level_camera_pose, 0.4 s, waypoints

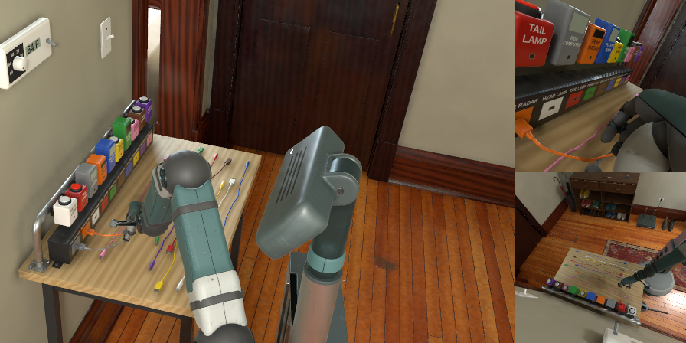R -245 1141 1376, -37 90 20, -4 -24 97, 18, tips 17 24 106, 17 70 108, 6 44 75. Base. Camera 1216, 6 55 83, 99 -11 0
R439785594463590520496476597018t500500500i500500500m500500500 B500500500

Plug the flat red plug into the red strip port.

R454785592495595529459471587018
